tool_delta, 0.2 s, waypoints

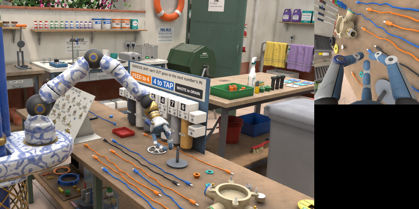R 71 583 1432, 41 65 -64, -36 76 55, 14, tips 0 -16 146, 12 7 145, -12 7 145. Base. Camera 741, 1 26 97, 100 -4 0

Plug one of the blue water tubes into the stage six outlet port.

R477517542503499500504t500500500i502502501m498502501 B500500500
